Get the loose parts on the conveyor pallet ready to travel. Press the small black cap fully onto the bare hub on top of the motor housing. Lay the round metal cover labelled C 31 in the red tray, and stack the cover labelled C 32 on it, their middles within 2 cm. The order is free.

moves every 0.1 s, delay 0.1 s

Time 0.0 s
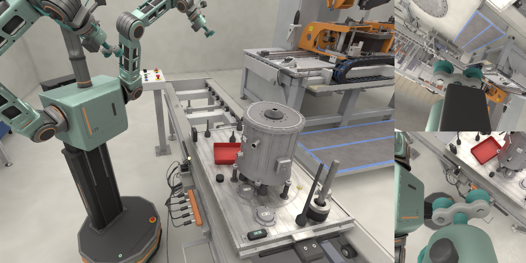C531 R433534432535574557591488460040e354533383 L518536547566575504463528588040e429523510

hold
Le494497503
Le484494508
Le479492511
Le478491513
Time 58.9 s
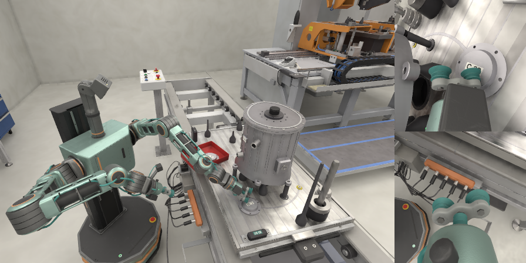C531 R467677419556572541575476439040e374637360 L559696427582550472443572461040e465632484

L473512529498486511500
L473512528498486511500
L473512528498486511500
L473512529498486510500
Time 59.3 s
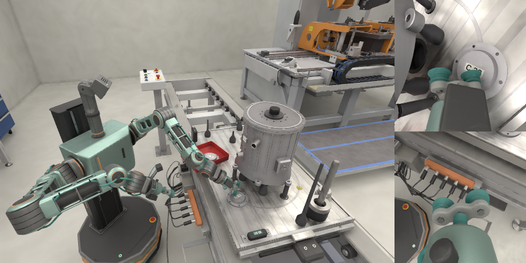C531 R467677419556572541575476439040e374637360 L548697439578561485442561446040e461622488

L480506521499490507500
L491498510
L499488503
L500481500
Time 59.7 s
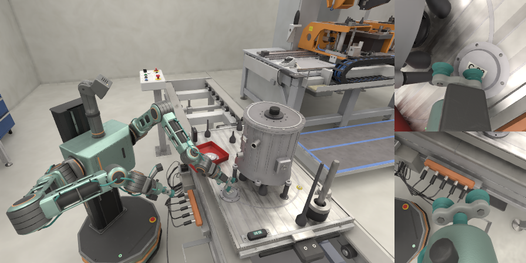C531 R468677419556572541575476439040e374637360 L542697446574567492444555438040e458615492

L498480493498499504500
L497486484494498511500
L501493478493497515500
L506498477493497515500
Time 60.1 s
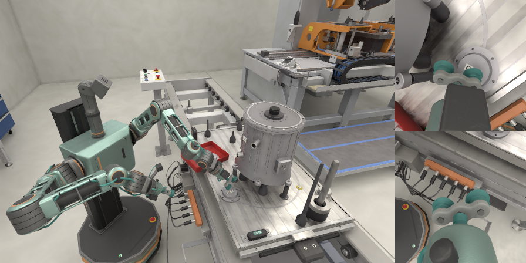C531 R467677419556572541575476439040e374637360 L541689442567574490440545434040e457613494

L509503479492497515500
L513507482492497516500
L517511487493496516500
L518515490493496515500
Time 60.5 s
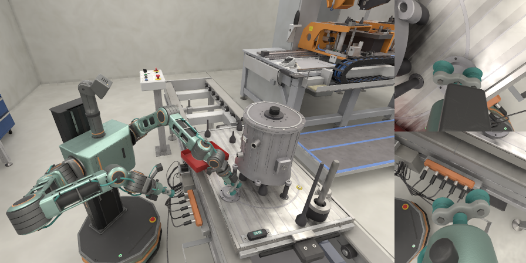C531 R467677419556572541575476439040e374637360 L546691433548586485436523427040e465621494

L518516493493496515500
L519516495494496515500
L514512497496498511500
L505505499498499504500
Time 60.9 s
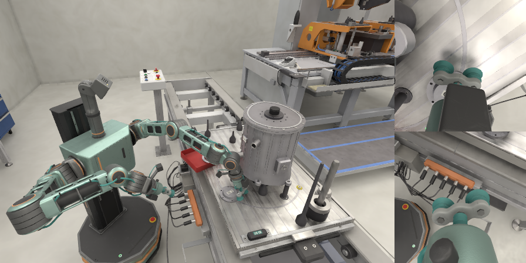C531 R468677419556572541575476439040e374637360 L553698430528594480437502422040e475640491

hold
hold
L501509499
L502519497
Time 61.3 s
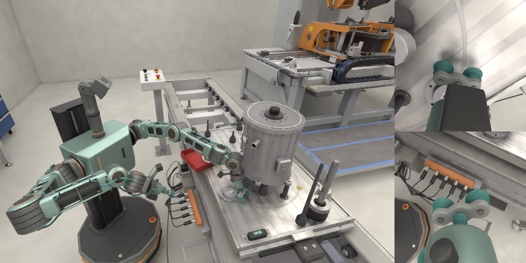C531 R467677419556572541575476439040e374637360 L554698430527594479438500422040e476644490

L499521499
L496516502
L489509508
L483504512
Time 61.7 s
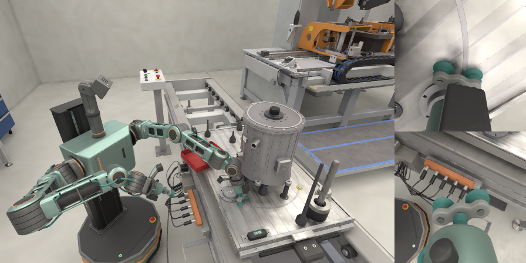C531 R468677419556572541575476439040e374637360 L552707430528594479438500422040e477643492

L482502508
L487502501
L492503498
hold
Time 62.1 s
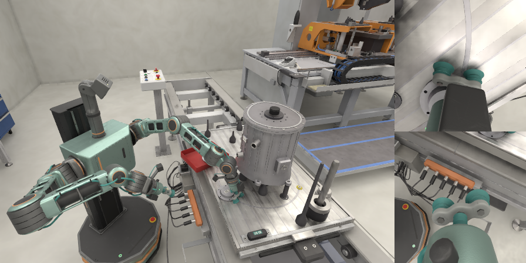C531 R468677419556572541576476439040e374637360 L549706433528593478438501422040e477636496

hold
L493498499
R499499500 L494492500
L493488503
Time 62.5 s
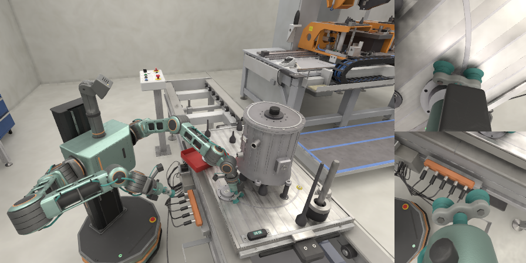C531 R468677419556572541575476439040e374637360 L548705433527594478438500422040e476636496

L493486508
L490489516
R498499500 L489494521
L489498524
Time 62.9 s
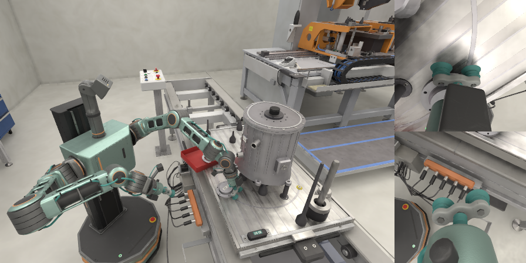C531 R468677419556572541575476439040e374637360 L547701438528594478437501422040e476630500

L489500524500500501500
L489499524
L489499523500501501500
L488502516501506501500e502492519
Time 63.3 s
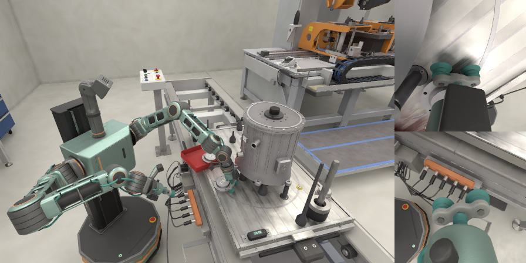C531 R468677419556572541575476439040e374637360 L544701448527594478437500422040e476622510

L488505507501513501500
L490507503501516501500
R498499500 L491507502500517500500
L494506503500517500500
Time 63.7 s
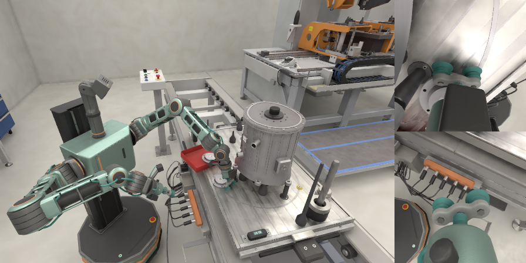C531 R468677419556572541575476439040e374637360 L541703452522594473423500436040e478620516

L495507504500517500500
L493505504500517500500
L490503506500517500500
L490502508500517500500
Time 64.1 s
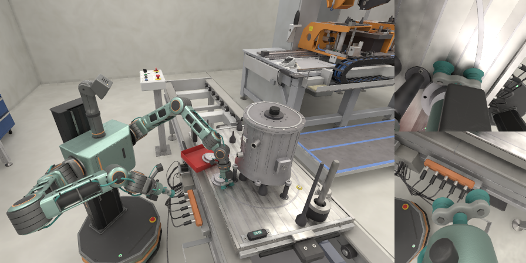C531 R468677419556572541575476439040e374637360 L538705453515594468409501459040e479620519

L491502509500518501500
L493502510500518501500
L494501510500518500500
L495501509500518500500
